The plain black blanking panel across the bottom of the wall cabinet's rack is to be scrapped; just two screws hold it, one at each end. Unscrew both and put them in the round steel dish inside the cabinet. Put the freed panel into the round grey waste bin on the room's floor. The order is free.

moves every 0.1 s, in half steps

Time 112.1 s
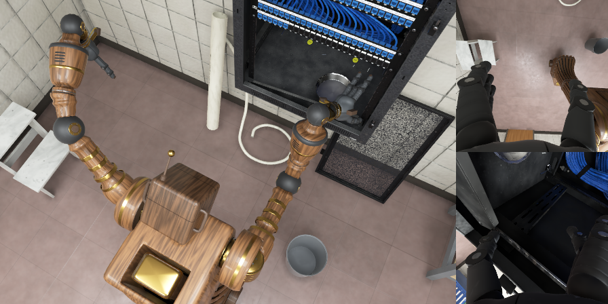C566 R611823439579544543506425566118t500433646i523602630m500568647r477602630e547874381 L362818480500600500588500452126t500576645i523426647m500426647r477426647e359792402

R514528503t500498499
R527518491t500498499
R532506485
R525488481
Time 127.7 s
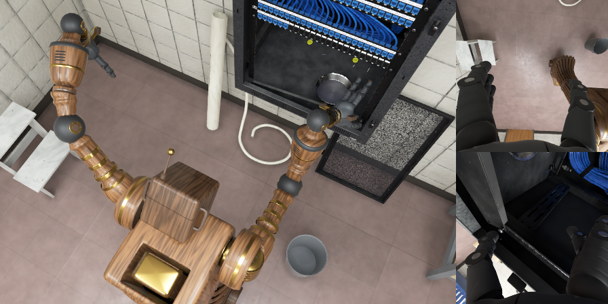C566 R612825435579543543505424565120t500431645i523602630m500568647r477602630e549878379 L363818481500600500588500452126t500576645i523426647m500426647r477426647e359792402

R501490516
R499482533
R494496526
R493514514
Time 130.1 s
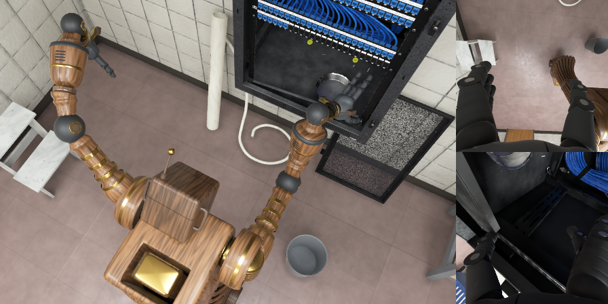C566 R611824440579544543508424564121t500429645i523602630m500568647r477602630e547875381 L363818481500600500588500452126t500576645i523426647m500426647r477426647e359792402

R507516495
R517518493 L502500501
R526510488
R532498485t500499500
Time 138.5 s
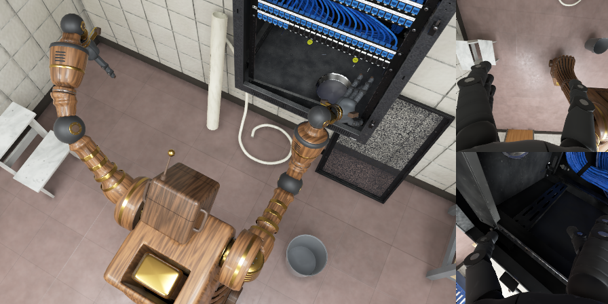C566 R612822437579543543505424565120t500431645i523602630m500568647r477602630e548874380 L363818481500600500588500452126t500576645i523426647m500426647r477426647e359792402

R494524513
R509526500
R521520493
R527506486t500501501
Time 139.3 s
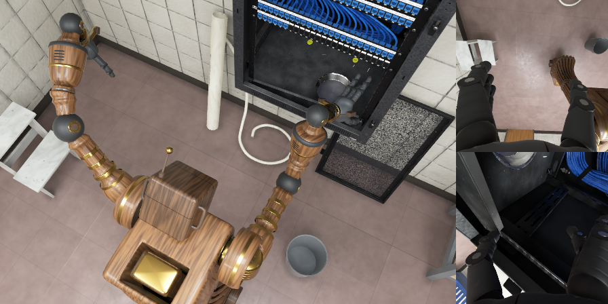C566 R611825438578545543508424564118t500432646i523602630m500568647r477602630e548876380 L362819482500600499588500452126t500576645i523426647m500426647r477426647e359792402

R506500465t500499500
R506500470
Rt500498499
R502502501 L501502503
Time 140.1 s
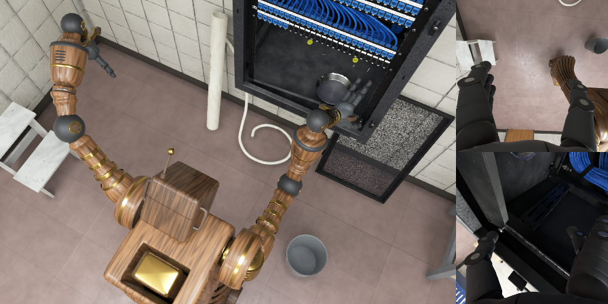C566 R612825434579543543505425565120t500431645i523602630m500568647r477602630e549878379 L363818481500600500588500452126t500576645i523426647m500426647r477426647e359792402

R500500500
hold
hold
hold
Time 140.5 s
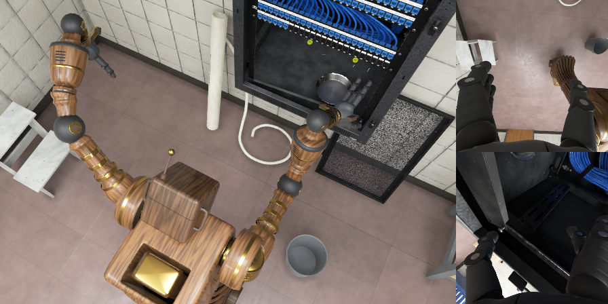C566 R612825434579543543505425565120t500431645i523602630m500568647r477602630e549878379 L363818481500600500588500452126t500576645i523426647m500426647r477426647e359792402

hold
R500488513
R498482530
R496496527
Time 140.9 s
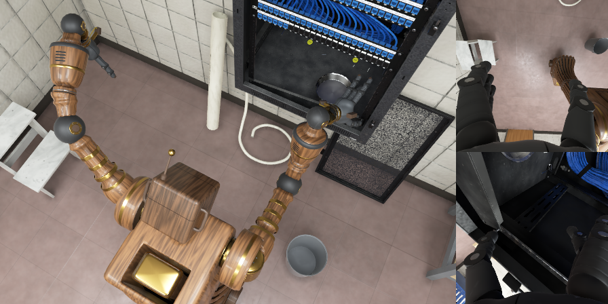C566 R612823436579543543505424565121t500430645i523602630m500568647r477602630e547875380 L363818481500600500588500452126t500576645i523426647m500426647r477426647e359792402

R495514515
R505524503t500503501
R519520494t500503501 L503498499
R525506486t500502501
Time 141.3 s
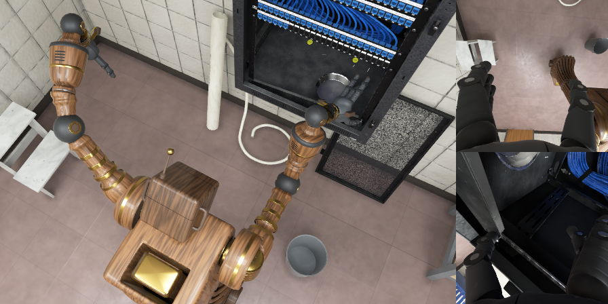C566 R611827439579544543506425565121t500430644i523602630m500568647r477602630e547878380 L362818481500600500588500452126t500576645i523426647m500426647r477426647e359792402

R523490480
R512476479
R495468487t500507503
R484476505t500509503
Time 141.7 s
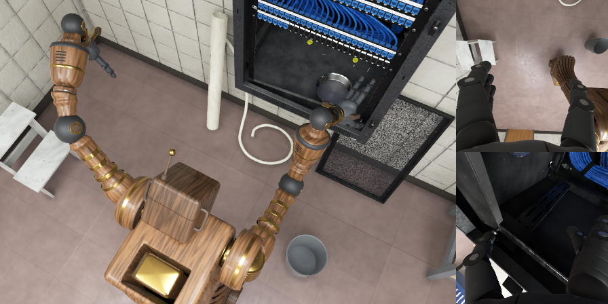C566 R614824435579543543506424565124t500427644i523602630m500568647r477602630e549876379 L363817481499600500588500452126t500576645i523426647m500426647r477426647e359792402

R480490522t500508503
R485508522t500507502
R496522513t500507502
R510524503
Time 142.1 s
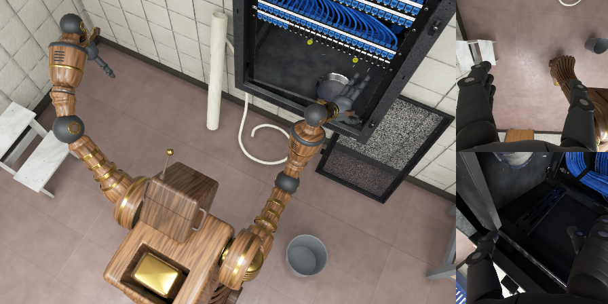C566 R610824439579543543506425566120t500431645i523602630m500568647r477602630e546876381 L362818481500600500588500452126t500576645i523426647m500426647r477426647e359792402

R519518494
R525506486
R529496483t500501500
R523484480t500499500
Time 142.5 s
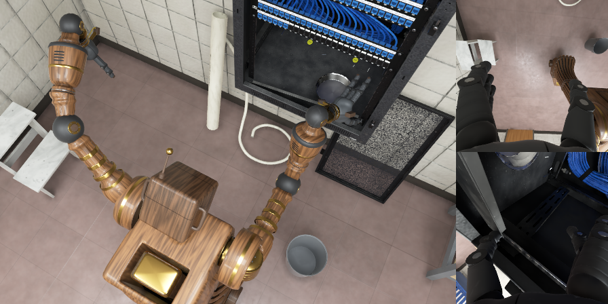C566 R611826439579544543507424565117t500434646i523602630m500568647r477602630e548877379 L361818482500600500588500452126t500576645i523426647m500426647r477426647e359792402

R515476478
R511480487t500499500
R504482497t500499500
R498494499
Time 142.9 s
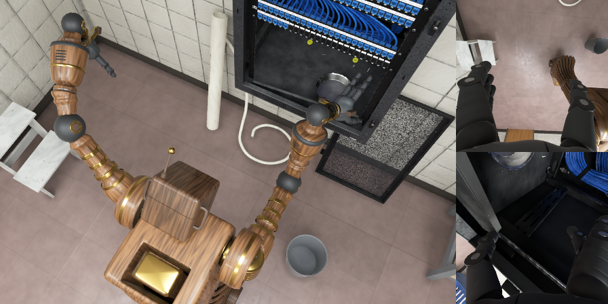C566 R611824439579544543508423564121t500429645i523602630m500568647r477602630e547875380 L363818482500600500588500452126t500576645i523426647m500426647r477426647e359792402

R496508496t500502500
R504514493t500503500
R515516492
R523506489t500499500
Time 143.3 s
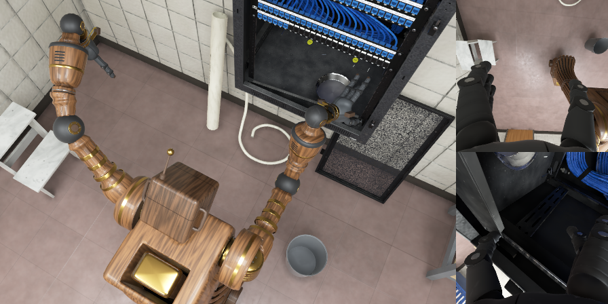C566 R611826439579543543506424565118t500433645i523602630m500568647r477602630e547878380 L362818481500600500588500452126t500576645i523426647m500426647r477426647e359792402

R527494482 L505498498
R520480478t500499500
R509470478
R495470493t500507503
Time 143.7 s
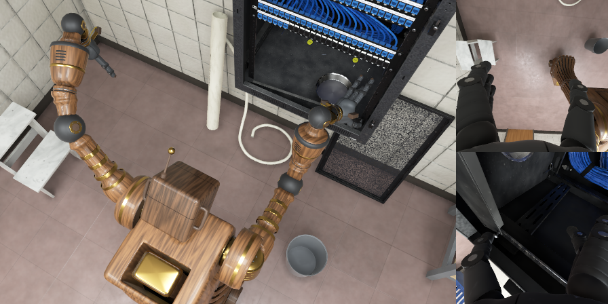C566 R614824436579543543507424565126t500425643i523602630m500568647r477602630e549876379 L363818481500600500588500452126t500576645i523426647m500426647r477426647e359792402

R484488514t500508503
R482506522t500507502
R491522518t500507502
R507526504 L503500504
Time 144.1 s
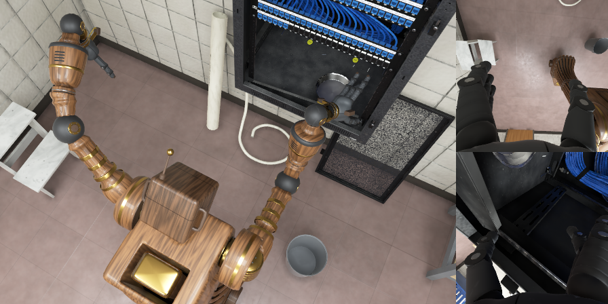C566 R610824439579543543505425566120t500430645i523602630m500568647r477602630e546876381 L362818481500600500588500452126t500576645i523426647m500426647r477426647e359792402

R520518492
R523504485t500501500
R525492481t500499500
R517478479
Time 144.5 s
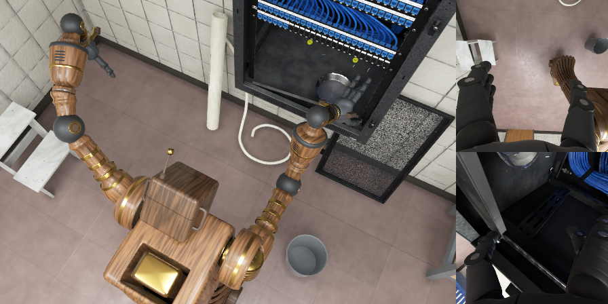C566 R612827439579544543507424565120t500430645i523602630m500568647r477602630e548878379 L362818482500600500588500452126t500576645i523426647m500426647r477426647e359792402

R509468478
R500468487 L504492488
R496474494t500506502 L500492487
R496492496t500506502
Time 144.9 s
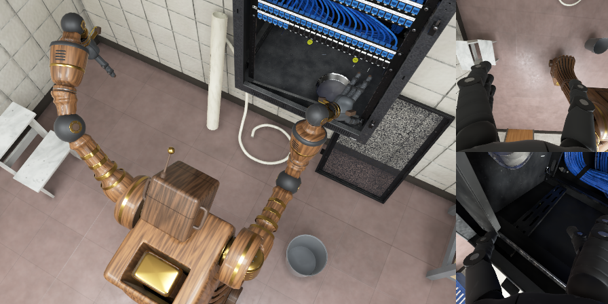C566 R611824439579544543508423563123t500428644i523602630m500568647r477602630e547875380 L363818482500600500588500452126t500576645i523426647m500426647r477426647e359792402

R499510497t500506502
R507522499
R517520497 L503502504
R525508490
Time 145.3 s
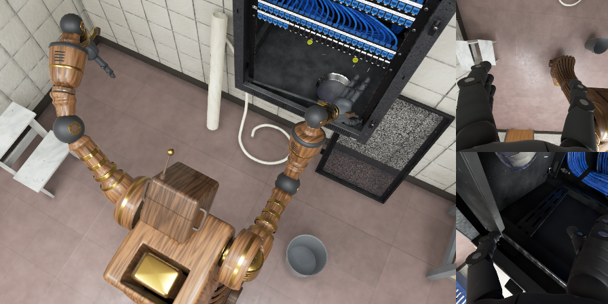C566 R611826439579543543506424565118t500433646i523602630m500568647r477602630e547878380 L362818481500600500588500452126t500576645i523426647m500426647r477426647e359792402

R527494482
R520480478t500501500
R511472474
R503478468
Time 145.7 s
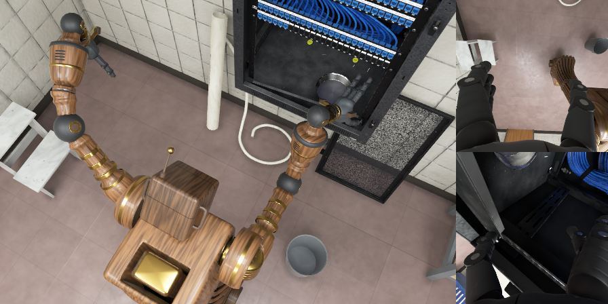C566 R612826439578545543508424564122t500429645i523602630m500568647r477602630e548877379 L362819482500600499588500452126t500576645i523426647m500426647r477426647e359792402

R498490463
R502500474
Rt500501500
Rt500499500
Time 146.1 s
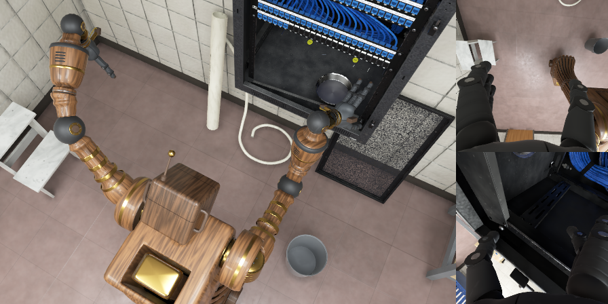C566 R612825433579543543506424565118t500432645i523602630m500568647r477602630e549878379 L363817480499600500588501452126t500576645i523426647m500426647r477426647e359792402

hold
hold
Rt500499500
R501498494
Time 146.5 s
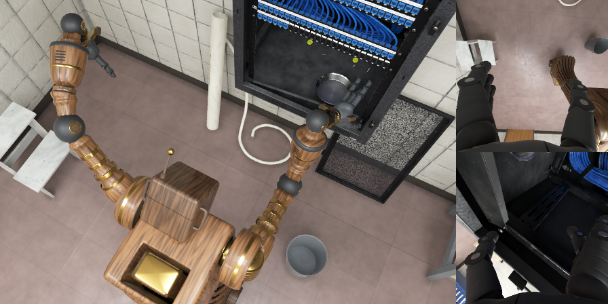C566 R611825434579543543505424565120t500431645i523602630m500568647r477602630e549878379 L363818481500600500588500452126t500576645i523426647m500426647r477426647e359792402

L501498498
hold
hold
hold
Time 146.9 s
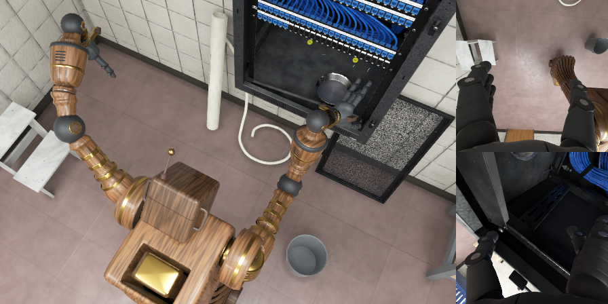C566 R611825434579543543505425565120t500430645i523602630m500568647r477602630e549879379 L363818481500600500588500452126t500576645i523426647m500426647r477426647e359792402

hold
R500488513
R500482531
R496496527
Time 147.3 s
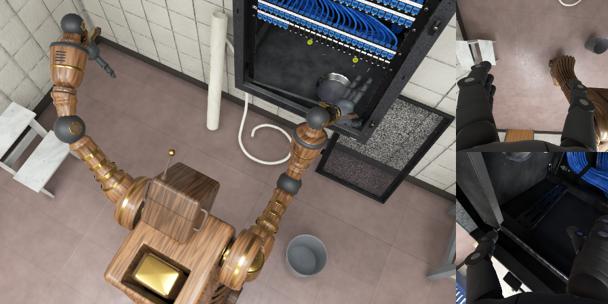C566 R612823437579543543506425565123t500428644i523602630m500568647r477602630e548875380 L363818481500600500588500452126t500576645i523426647m500426647r477426647e359792402

R493514514
R504524504t500504501
R519520494
R525506486t500503501
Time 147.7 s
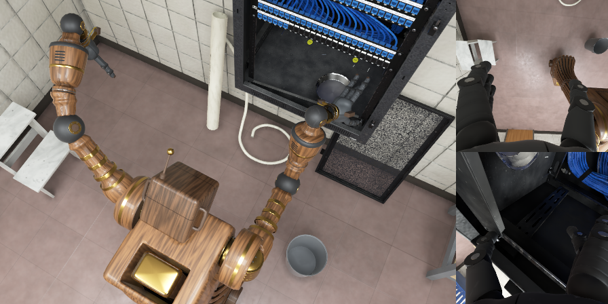C566 R611827439579544543506425565121t500429644i523602630m500568647r477602630e547878380 L362818481500600500588500452126t500576645i523426647m500426647r477426647e359792402

R525490481
R512476479t500504501
R495468487t500508503
R483478507t500509503
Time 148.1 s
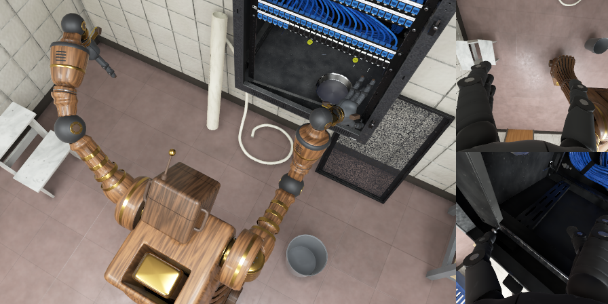C566 R614824435579543543506424565124t500427644i523602630m500568647r477602630e549876379 L363818481499600500588500452126t500576645i523426647m500426647r477426647e359792402

R480492522t500507502
R485510522
R496524512
R509524500
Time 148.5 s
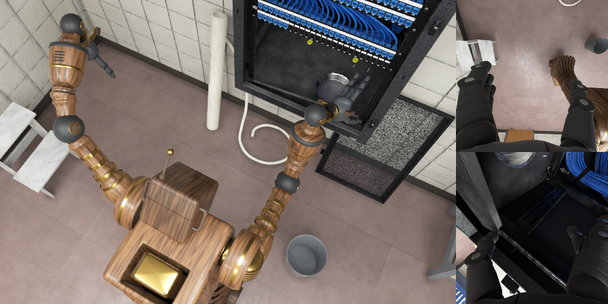C566 R610824438579543543505425566119t500431645i523602630m500568647r477602630e546876381 L362818481500600500588500452126t500576645i523426647m500426647r477426647e359792402

R519518494
R524506487
R529494483t500500501
R522482478t500499500
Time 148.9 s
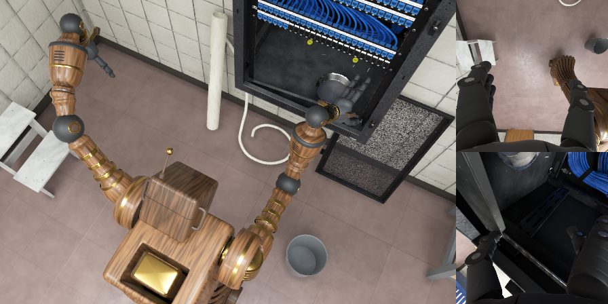C566 R611826438579544543507424565117t500433646i523602630m500568647r477602630e548877379 L362819482500600500588500452126t500576645i523426647m500426647r477426647e359792402

R516476477t500499500
R511480487 L509492491
R504482497t500499500
R497494496
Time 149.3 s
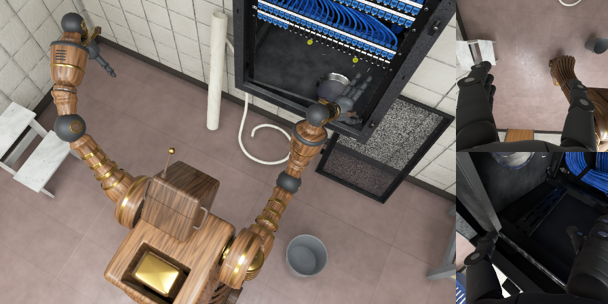C566 R611824439579544543508423564122t500429645i523602630m500568647r477602630e547875380 L363818482500600500588500452126t500576645i523426647m500426647r477426647e359792402

R496508496
R505514494 L499500497
R515516492
R522506486
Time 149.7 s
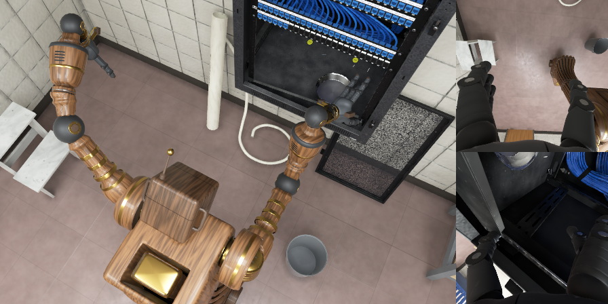C566 R611826438579543543506424565119t500432646i523602630m500568647r477602630e547878380 L362818481500600500588500452126t500576645i523426647m500426647r477426647e359792402

R527494482t500500499
R518478478t500501500
R503468479
R489472499t500508503
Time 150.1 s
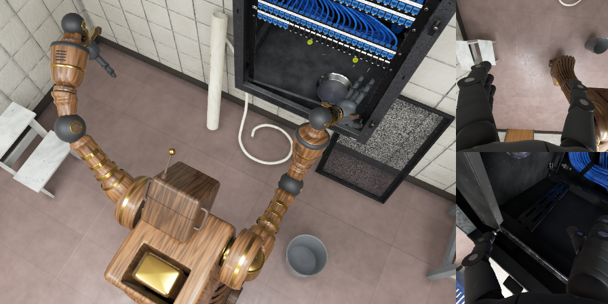C566 R614824435579543543506424565124t500427644i523602630m500568647r477602630e549876379 L363818481499600500588500452126t500576645i523426647m500426647r477426647e359792402

R481492520t500507502
R485508522
R494522513
R509524500
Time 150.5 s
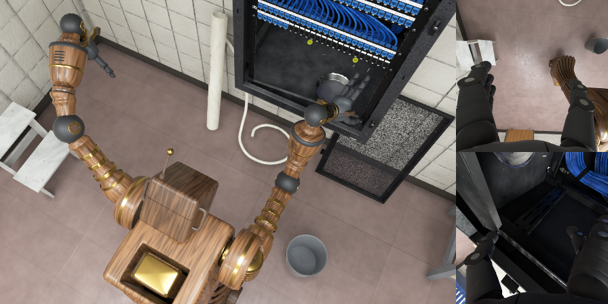C566 R610824439579543543505425566120t500431645i523602630m500568647r477602630e547876381 L362818481500600500588500452126t500576645i523426647m500426647r477426647e359792402

R520518492
R523504485
R525492481t500500501
R518478478
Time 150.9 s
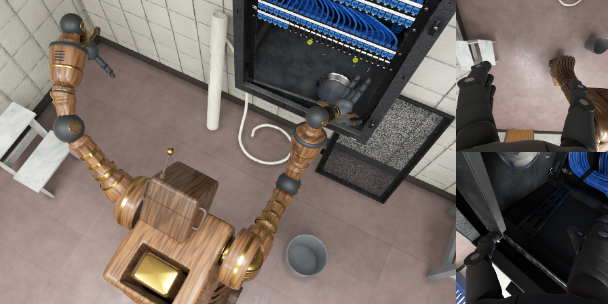C566 R612827438579544543507424565119t500431645i523602630m500568647r477602630e548878379 L362819482500600500588500452126t500576645i523426647m500426647r477426647e359792402

R511472474t500501501 L506494492
R504482469
R502496463
R504508478
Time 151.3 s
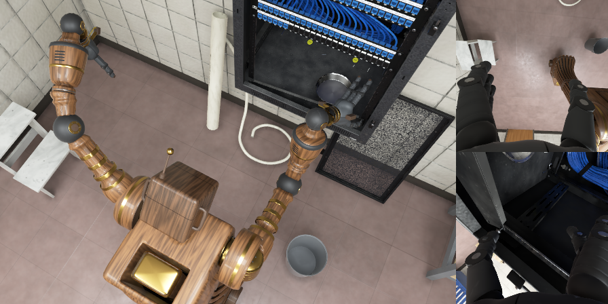C566 R611824434579543543507424564119t500431646i523602630m500568647r477602630e549877379 L362818481500600500588500452126t500576645i523426647m500426647r477426647e359792402

Rt500499500
Rt500499499 L498504508
hold
hold
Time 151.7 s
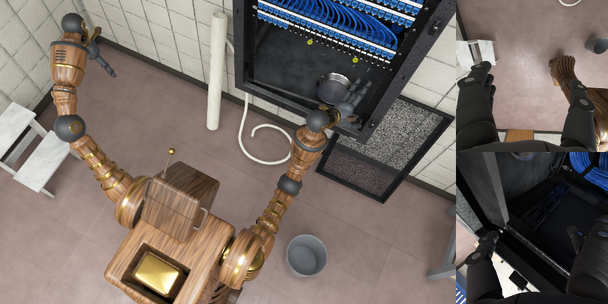C566 R611825434579543543505425565119t500431645i523602630m500568647r477602630e549879379 L363818482500600500588500452126t500576645i523426647m500426647r477426647e359792402

hold
R504500496
hold
hold
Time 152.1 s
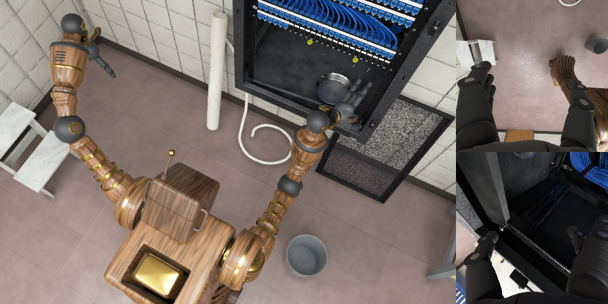C566 R612825433579543543505424565120t500431645i523602630m500568647r477602630e549879379 L363818481500600500588500452126t500576645i523426647m500426647r477426647e359792402

hold
hold
hold
R501488516 L501498498
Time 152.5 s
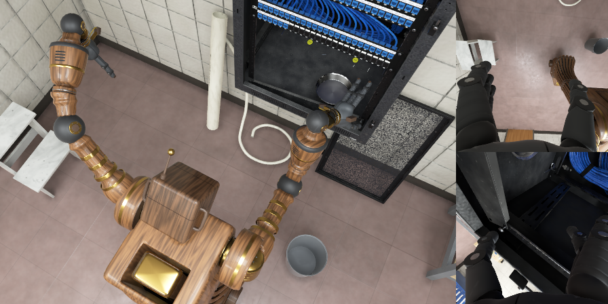C566 R611825434579543543505424565120t500431645i523602630m500568647r477602630e549879379 L363818481500600500588500452126t500576645i523426647m500426647r477426647e359792402

R500482531
R496496527
R493514514
R504524504t500504502
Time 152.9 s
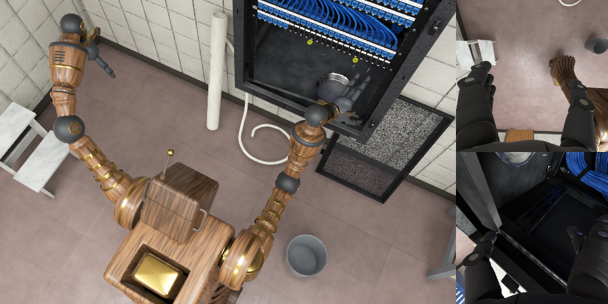C566 R610824438579543543505425566122t500428644i523602630m500568647r477602630e547876381 L362818481500600500588500452126t500576645i523426647m500426647r477426647e359792402

R519520494
R525506486
R525492481t500504502
R513478482
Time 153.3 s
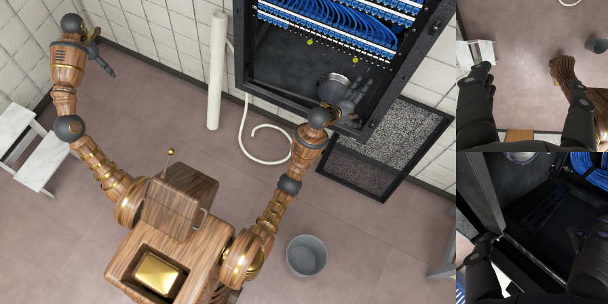C566 R614827437579544543507424565126t500425643i523602630m500568647r477602630e549878379 L363818481500600500588500452126t500576645i523426647m500426647r477426647e359792402

R496470489t500509503
R483478507t500509503
R480492522t500508502
R485510522t500507502
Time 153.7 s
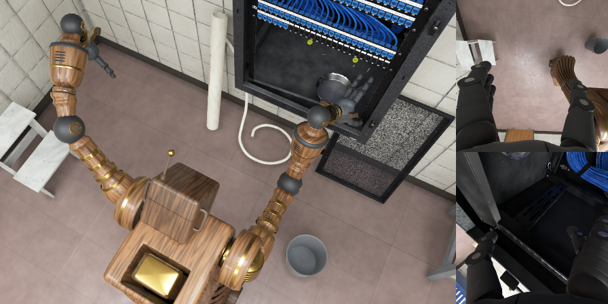C566 R612822437579543543505425565120t500430645i523602630m500568647r477602630e548875380 L362818481500600500588500452126t500576645i523426647m500426647r477426647e359792402

R496524513
R510526503t500505501
R521520495t500504501
R526508488
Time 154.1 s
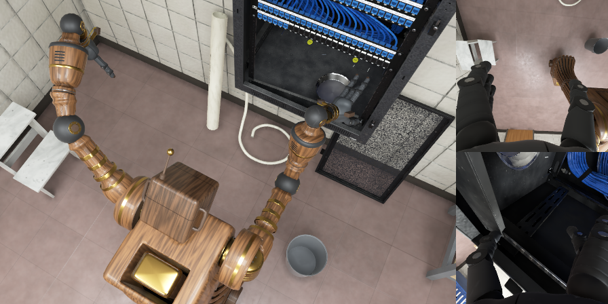C566 R611826438579544543506425565116t500435646i523602630m500568647r477602630e547878380 L362818481500600500588500452126t500576645i523426647m500426647r477426647e359792402

R529496481t500499500
R524484478
R518478478t500499500
R511480487t500498499
